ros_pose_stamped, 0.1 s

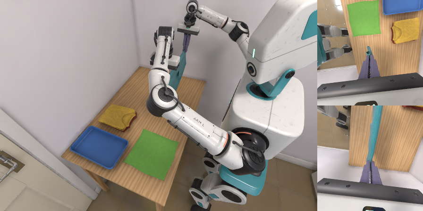R 534 -383 1135, 5 0 -100, 99 16 5, 4. L 471 4 1134, 0 0 -100, 99 16 0, 3. Base. Camera 160 555 1662, 36 -57 -74, -85 -52 -1
right_pose: {position: {x: 0.5339, y: -0.3829, z: 1.1354}, orientation: {x: 0.648, y: 0.761, z: 0.015, w: 0.017}}
right_gripper: {position: 0.0039}
left_pose: {position: {x: 0.4714, y: 0.0036, z: 1.1335}, orientation: {x: 0.650, y: 0.760, z: 0.000, w: 0.000}}
left_gripper: {position: 0.0033}
base: {forward: 0.0000, left: 0.0000, turn_left: 0.000}

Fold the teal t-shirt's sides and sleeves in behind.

right_pose: {position: {x: 0.5142, y: -0.3830, z: 1.1414}, orientation: {x: 0.648, y: 0.760, z: 0.029, w: 0.025}}
right_gripper: {position: 0.0005}
left_pose: {position: {x: 0.4522, y: 0.0047, z: 1.1415}, orientation: {x: 0.650, y: 0.760, z: -0.001, w: -0.001}}
left_gripper: {position: 0.0000}
base: {forward: -0.0001, left: 0.0000, turn_left: 0.000}
